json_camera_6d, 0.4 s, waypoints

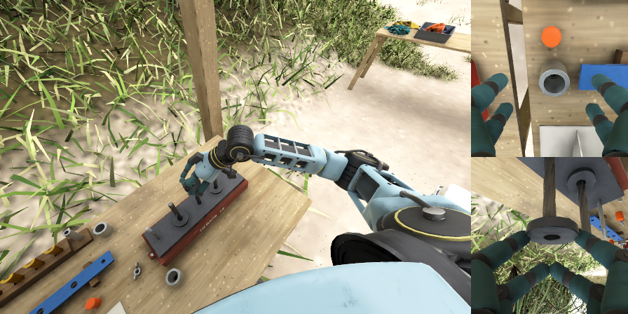R -144 71 521, -70 46 54, 3 77 -63, 44, tips 19 -27 131, 19 33 131, -19 7 126, -19 -7 126. L -717 531 322, 0 64 77, 69 -56 46, 86, tips 19 51 131, 19 -51 131, -19 -50 131, -19 50 131. Base. Camera 677, 0 -64 -77
{"right": {"position": [-0.144, 0.071, 0.521], "rotation": [0.709, 0.429, 0.559, 0.029, 0.774, -0.632], "gripper": 0.044, "thumb": [0.019, -0.027, 0.131], "index": [0.019, 0.033, 0.131], "middle": [-0.019, 0.007, 0.126], "ring": [-0.019, -0.007, 0.126]}, "left": {"position": [-0.717, 0.531, 0.322], "rotation": [-0.724, -0.529, 0.443, 0.690, -0.556, 0.464], "gripper": 0.086, "thumb": [0.019, 0.051, 0.131], "index": [0.019, -0.051, 0.131], "middle": [-0.019, -0.050, 0.131], "ring": [-0.019, 0.050, 0.131]}, "base": [0.000, 0.000, 0.000]}

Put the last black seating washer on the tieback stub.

{"right": {"position": [-0.144, 0.121, 0.585], "rotation": [0.705, 0.424, 0.568, 0.030, 0.783, -0.621], "gripper": 0.030, "thumb": [0.019, -0.013, 0.127], "index": [0.019, 0.010, 0.125], "middle": [-0.019, 0.005, 0.125], "ring": [-0.019, -0.006, 0.125]}, "left": {"position": [-0.717, 0.532, 0.322], "rotation": [-0.724, -0.529, 0.443, 0.690, -0.556, 0.464], "gripper": 0.086, "thumb": [0.019, 0.051, 0.131], "index": [0.019, -0.051, 0.131], "middle": [-0.019, -0.051, 0.131], "ring": [-0.019, 0.051, 0.131]}, "base": [0.000, 0.000, 0.000]}
